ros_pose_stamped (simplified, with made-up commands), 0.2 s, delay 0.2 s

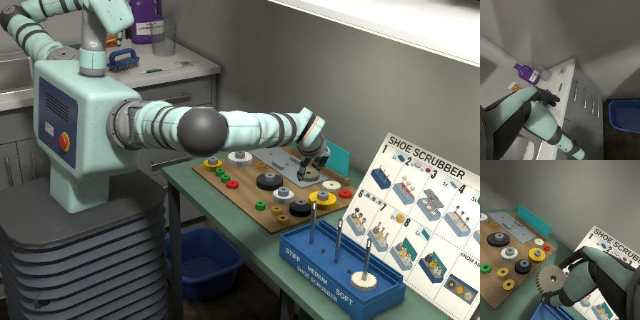R 394 -438 208, 0 29 -96, 100 0 0, 31, tips 13 9 105, 13 67 105, 5 37 53. L 380 450 343, 0 0 -100, -76 -64 0, 81, tips 13 10 103, 18 -89 104, 3 -90 105. Base. Camera -528 -1287 862, 57 69 -45, 78 -63 2
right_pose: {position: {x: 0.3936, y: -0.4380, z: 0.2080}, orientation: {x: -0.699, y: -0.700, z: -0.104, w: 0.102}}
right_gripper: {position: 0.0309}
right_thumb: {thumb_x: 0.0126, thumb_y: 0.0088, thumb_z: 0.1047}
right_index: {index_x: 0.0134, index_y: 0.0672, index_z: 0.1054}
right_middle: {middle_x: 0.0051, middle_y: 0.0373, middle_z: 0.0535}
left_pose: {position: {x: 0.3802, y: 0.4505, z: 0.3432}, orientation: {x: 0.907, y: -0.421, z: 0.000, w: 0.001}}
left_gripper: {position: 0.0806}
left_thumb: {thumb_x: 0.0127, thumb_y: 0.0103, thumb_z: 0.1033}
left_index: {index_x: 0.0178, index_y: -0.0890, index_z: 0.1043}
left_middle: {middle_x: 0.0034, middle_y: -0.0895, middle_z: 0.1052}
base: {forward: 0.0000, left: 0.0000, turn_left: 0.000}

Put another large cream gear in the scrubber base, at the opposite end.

right_pose: {position: {x: 0.3497, y: -0.5035, z: 0.1968}, orientation: {x: -0.702, y: -0.697, z: -0.104, w: 0.102}}
right_gripper: {position: 0.0159}
right_thumb: {thumb_x: 0.0137, thumb_y: 0.0281, thumb_z: 0.1024}
right_index: {index_x: 0.0148, index_y: 0.0485, index_z: 0.1023}
right_middle: {middle_x: 0.0051, middle_y: 0.0378, middle_z: 0.0529}
left_pose: {position: {x: 0.3797, y: 0.4501, z: 0.3431}, orientation: {x: 0.907, y: -0.421, z: -0.001, w: 0.001}}
base: {forward: 0.0001, left: 0.0001, turn_left: 0.000}
